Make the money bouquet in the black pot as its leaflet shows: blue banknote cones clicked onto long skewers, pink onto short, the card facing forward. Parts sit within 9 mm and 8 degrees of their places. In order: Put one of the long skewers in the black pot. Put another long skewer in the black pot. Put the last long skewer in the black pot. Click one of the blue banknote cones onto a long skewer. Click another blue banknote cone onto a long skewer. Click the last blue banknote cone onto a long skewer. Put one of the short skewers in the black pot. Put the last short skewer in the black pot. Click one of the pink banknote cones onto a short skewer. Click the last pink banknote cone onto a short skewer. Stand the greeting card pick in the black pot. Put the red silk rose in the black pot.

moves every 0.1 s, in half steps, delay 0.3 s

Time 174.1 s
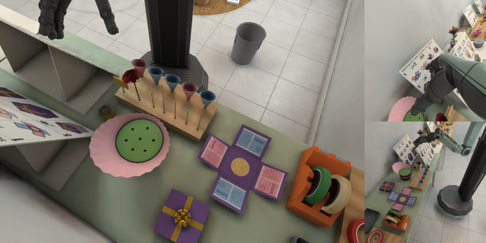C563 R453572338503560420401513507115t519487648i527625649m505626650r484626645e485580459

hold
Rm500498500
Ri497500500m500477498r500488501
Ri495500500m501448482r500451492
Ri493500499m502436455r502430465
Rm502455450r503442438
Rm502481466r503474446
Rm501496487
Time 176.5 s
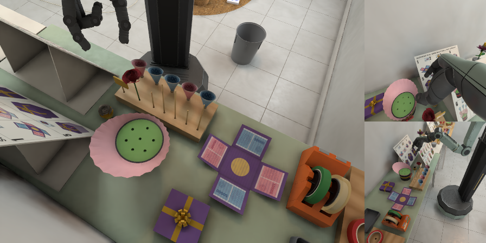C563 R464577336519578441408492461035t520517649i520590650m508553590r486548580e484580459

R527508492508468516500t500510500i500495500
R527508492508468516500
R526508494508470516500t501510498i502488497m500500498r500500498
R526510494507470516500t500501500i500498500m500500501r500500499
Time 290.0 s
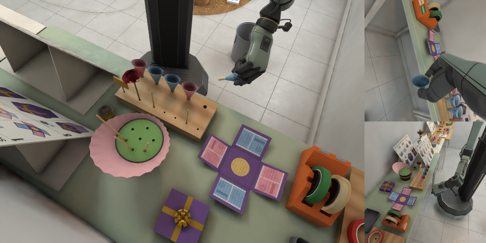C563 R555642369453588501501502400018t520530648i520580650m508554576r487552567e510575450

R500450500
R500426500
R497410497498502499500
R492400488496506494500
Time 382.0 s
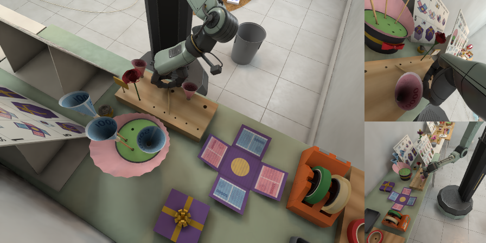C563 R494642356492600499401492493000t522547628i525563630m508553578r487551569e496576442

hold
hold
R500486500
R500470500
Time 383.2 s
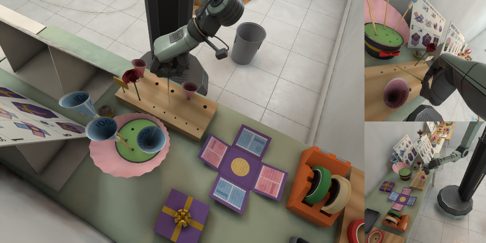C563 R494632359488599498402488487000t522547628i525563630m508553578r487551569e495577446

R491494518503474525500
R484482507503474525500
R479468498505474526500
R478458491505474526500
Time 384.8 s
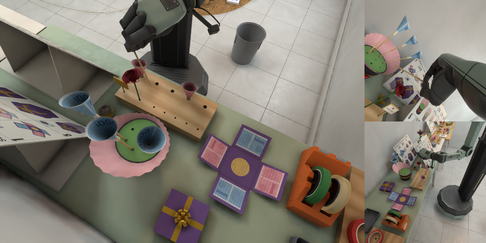C563 R472593347426565482468442425000t522547628i525563630m508553578r487551569e488580462

R483494456510480528500
R484504459510480528500
R486514460511480531500
R489524459511480531500
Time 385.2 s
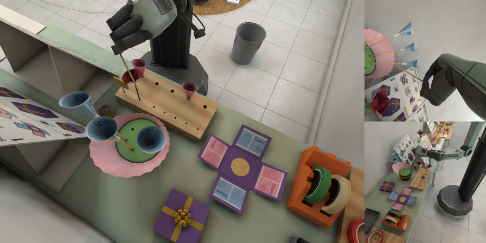C563 R466586337416549475493444417000t522547628i525563630m508553578r487551569e488580461

R493534458512480529500
R495540459513482527500
R497542464510486524500
R499542471508488518500
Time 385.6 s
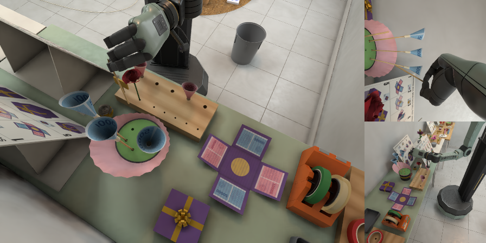C563 R464589327411531466517453413000t522547628i525563630m508553578r487551569e488580459

R502540479505490513500
R504538484505494509500
R505536489503496503500
R506532490
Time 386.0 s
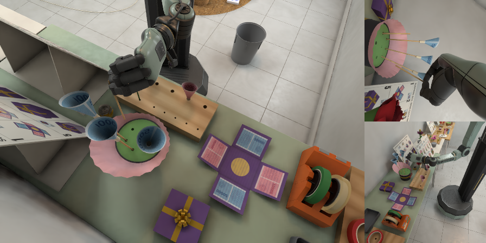C563 R463597320410518459532464413000t522547628i525563630m508553578r487551569e488579455

R505520493500500500500
hold
hold
R499500502
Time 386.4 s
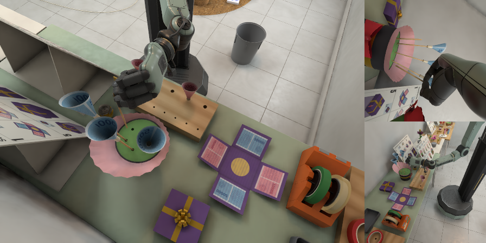C563 R464604317411516458536466413000t522547628i525563630m508553578r487551569e488579451

hold
hold
R496480505
R491460511499500497500
R492450520497502492500
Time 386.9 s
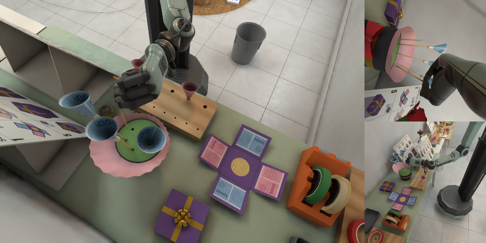C563 R464605317411516458535466413000t522547628i525563630m508553578r487551569e488579451

R494448526495506487500
R496444531492508482500
R498440536490510476500
R500440541487514473500
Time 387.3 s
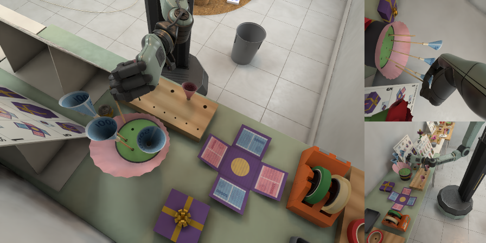C563 R463598320411518458534465413000t522547628i525563630m508553578r487551569e487579455

R501442544486516471500
R506450544487516469500
R510458543489516469500
R515470543488518471500
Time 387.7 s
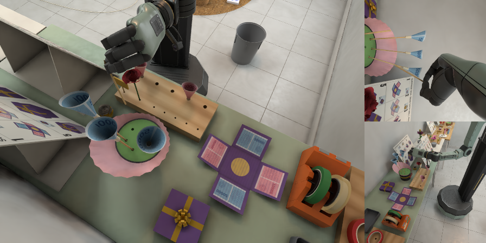C563 R463585328412531463520454414000t522547628i525563630m508553578r487551569e487580461

R517480542488518471500
R521490539489518469500
R526500537489520469500
R530510536488520471500
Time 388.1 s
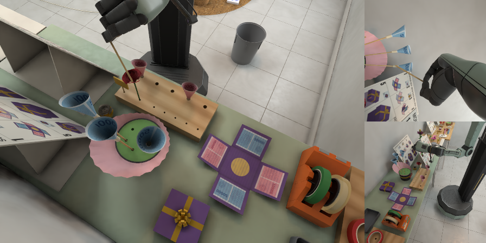C563 R465577338418548469498444417000t522547628i525563630m508553578r487551569e486580464

R533520535488520471500
R538532535489522469500
R543542533491522470500
R543552531491520470500
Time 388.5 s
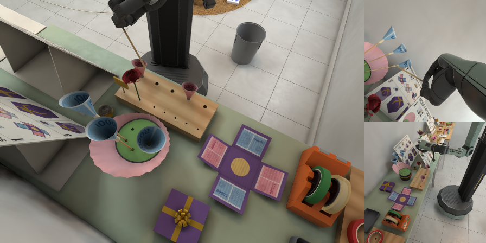C563 R471577347427564474474440425000t522547628i525563630m508553578r487551569e487580464

R544558529491520470500
R541560526493522471500
R538560522493524469500
R534562518493524471500
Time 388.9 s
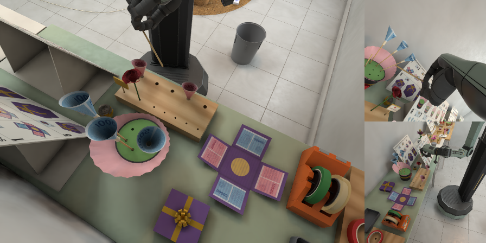C563 R480587355440577478450443435000t522547628i525563630m508553578r487551569e488580464

R531564515493522471500
R524564510494522472500
R517564505494524472500
R513566499494524472500
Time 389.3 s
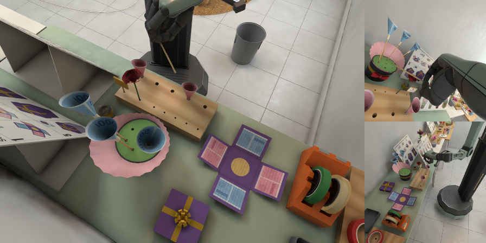C563 R489601360455587481428452449000t522547628i525563630m508553578r487551569e490580462

R508566492496524472500
R501564487498524473500
R495560485497522475500
R492552484497518481500
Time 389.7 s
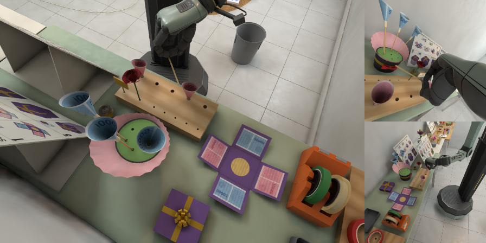C563 R495616362472594483412467466000t522547628i525563630m508553578r487551569e491580459

R491546485499514487500
R494540489500510489500
R496536494500506494500
R498536499
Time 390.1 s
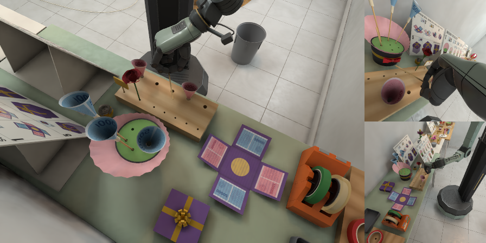C563 R494629358486598484403483482000t522547628i525563630m508553578r487551569e493579454

R500534500
R500532500
R500530500
R500518500
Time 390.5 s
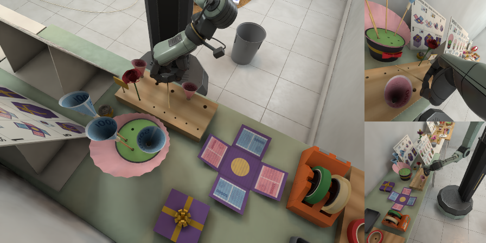C563 R494638357490598485401488488000t522547628i525563630m508553578r487551569e493578451

hold
hold
R500502500
R501504498
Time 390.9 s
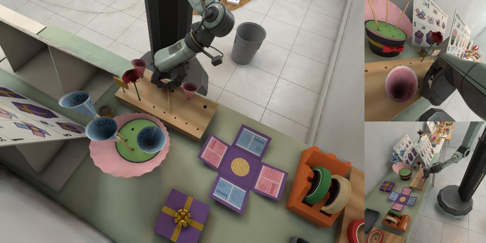C563 R494644357490598485402488487000t522547628i525563630m508553578r487551569e494578451

R501504498
R503504499
R502504501
hold
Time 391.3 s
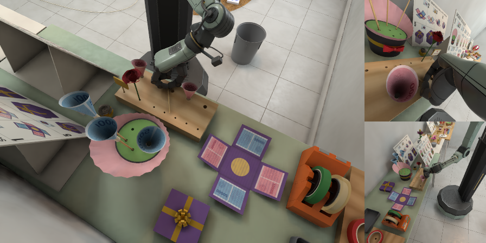C563 R494645357490598485402488487000t522547628i525563630m508553578r487551569e494578450

hold
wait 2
R498502499
R498504499
R500504500
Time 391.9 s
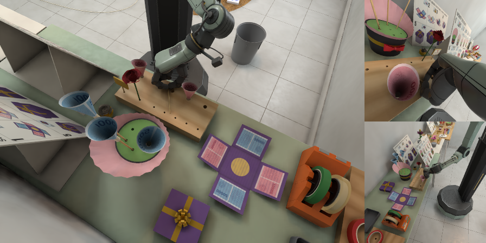C563 R494646357490598485402488487000t522547628i525563630m508553578r487551569e494578450

R500504500
hold
hold
R500500500
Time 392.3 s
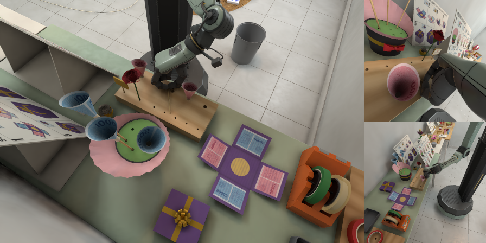C563 R494646357490598485402488487000t522547628i525563630m508553578r487551569e494578450

hold
hold
hold
hold
Rt500501500i500499500
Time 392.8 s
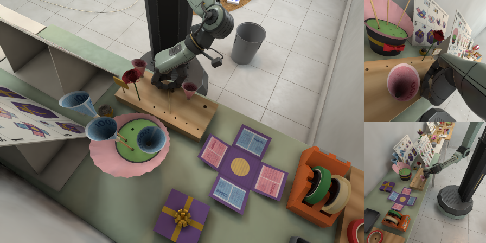C563 R494646357490598485402488487000t522547628i525563630m508553578r487551569e494578450

Rt500499500i500501500
hold
Rt500498500i500502500
Rt500498500
Rt500494500i499504500
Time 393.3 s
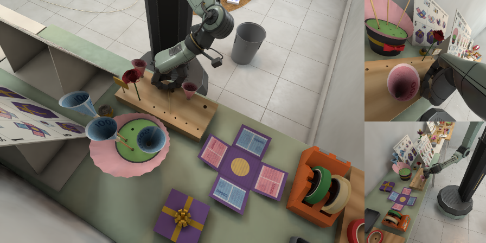C563 R494646357490598485402488487000t522547628i525563630m508553578r487551569e494578450

Rt500491501i499508500m500499505r500499504
Rt500491501m500500507r500499506
Rt500492502m500500507r500499507
Rt500494502m500500506r500499506
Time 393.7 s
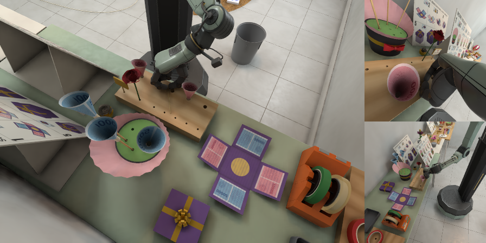C563 R494646357490598485402488487000t522543627i525567630m508553578r487551569e494578450

Rr500499504
Rm499500503
Rt500498501r500500501
Rm500500501r500500501
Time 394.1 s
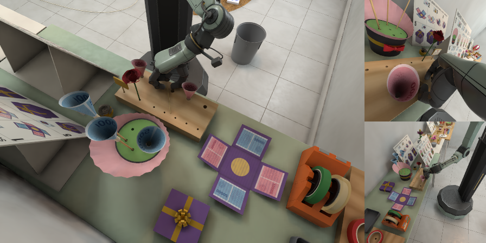C563 R494646357490598485402488487007t522536628i524573630m508552587r487549578e494578450

hold
Rt500499501
hold
Rt500499502
R500498500
R500494500t500499502
R500490500
R500482500t500502500
R500474500t500504499
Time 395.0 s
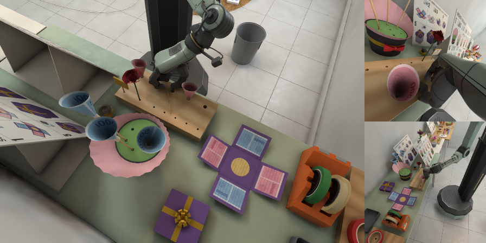C563 R494645357490598485402488487007t522537629i524573630m508552589r487548580e494578450

R503466499503498499500
R504460500505496498500
R507460499510492498500
R512462498514488497500
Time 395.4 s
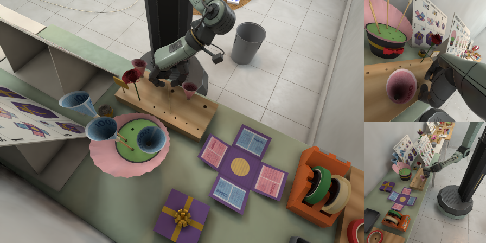C563 R494641357490598485402488487006t522538629i524573630m508552589r487548580e493578451

R516456498519484495500
R517452496523480492500
R517454496525476493500
R515458495525474493500
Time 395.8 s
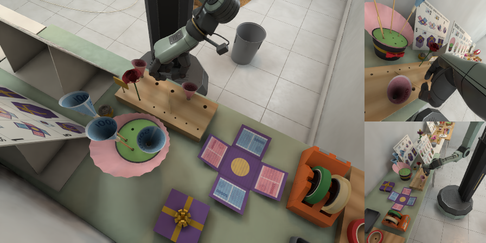C563 R496633357493599491402491480004t522540629i524573630m508552589r487548580e494578450

R514462493524474490500
R511468489524474490500
R509474489524474490500
R507480488522472489500
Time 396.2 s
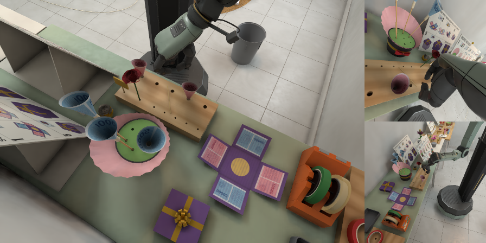C563 R500623357498600509407501463004t522540629i524573630m508552589r487548580e495577446

R503488486522472489500
R500494485520472489500
R498500484518472488500
R496508483518472488500
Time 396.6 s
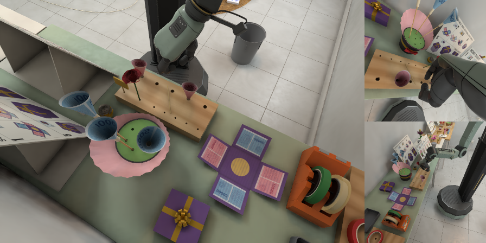C563 R502617355502597526418516446004t522540629i524573630m508552589r487548580e496575439

R495514481518470488500
R493520480516470487500
R491524479514472486500
R487528479514472486500
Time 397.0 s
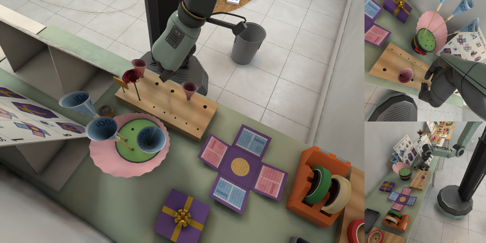C563 R502616352503591541433532433004t522540629i524573630m508552589r487548580e495573432

R486532477514470486500
R487534475512470486500
R488528476511470485500
R492522477509470484500
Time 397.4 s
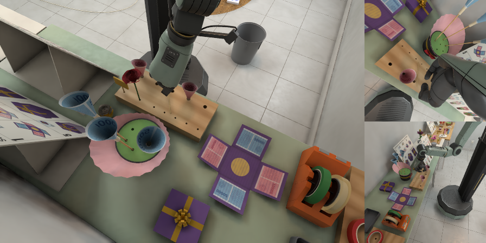C563 R500621348501585553453547425004t522540629i524573630m508552589r487548580e493570426

R495518476506468485500
R495512476506468485500
R499508476504468484500
R503502477502470484500
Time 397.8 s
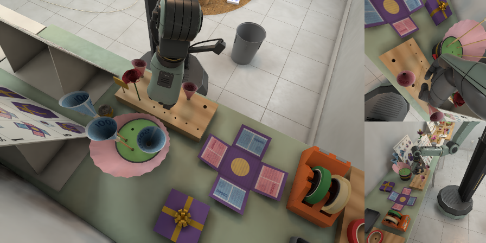C563 R497628343496579561478559422004t522540629i524573630m508552589r487548580e491566418

R503494477502470484500
R505488476502468484500
R510484476501468483500
R514478477499468482500
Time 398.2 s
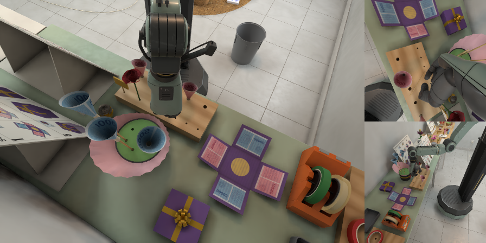C563 R497630338490577563505564423004t522540629i524573630m508552589r487548580e490561410

R515472478496470483500
R515466478496470483500
R517460479497470481500
R519458480497470481500
